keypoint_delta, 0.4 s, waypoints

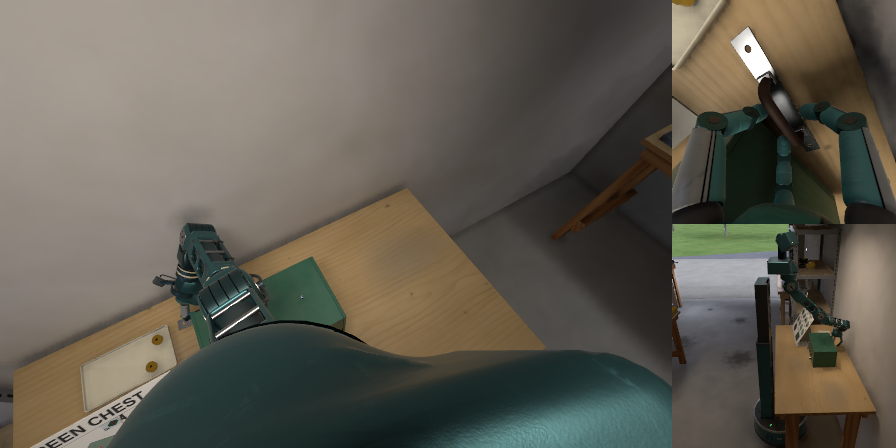R -342 832 267, 6 99 -12, 60 7 80, 44, tips 0 -30 152, 26 15 153, -26 15 152. Base. Head -26 57. Camera 876, 0 84 54, 100 0 0

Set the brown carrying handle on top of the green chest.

R501500500503501504496501495t500500501i492496502m499501500 E501500
